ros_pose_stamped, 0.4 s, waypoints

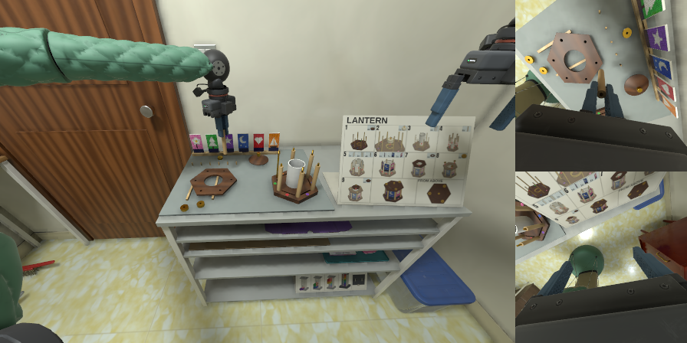R 561 -355 321, 0 0 -100, 0 -100 0, 110. L 717 238 191, 0 0 -100, 88 -47 0, 14. Base. Camera 146 13 447, 80 13 -59, 16 -99 0
right_pose: {position: {x: 0.5612, y: -0.3555, z: 0.3206}, orientation: {x: 1.000, y: 0.000, z: -0.001, w: 0.001}}
right_gripper: {position: 0.1100}
left_pose: {position: {x: 0.7170, y: 0.2376, z: 0.1909}, orientation: {x: -0.858, y: -0.513, z: -0.001, w: 0.001}}
left_gripper: {position: 0.0141}
base: {forward: 0.0000, left: 0.0000, turn_left: 0.000}

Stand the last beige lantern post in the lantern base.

right_pose: {position: {x: 0.5612, y: -0.3562, z: 0.3203}, orientation: {x: 1.000, y: 0.000, z: -0.001, w: 0.000}}
left_pose: {position: {x: 0.6952, y: 0.0875, z: 0.2421}, orientation: {x: -0.858, y: -0.513, z: 0.001, w: -0.001}}
left_gripper: {position: 0.0093}
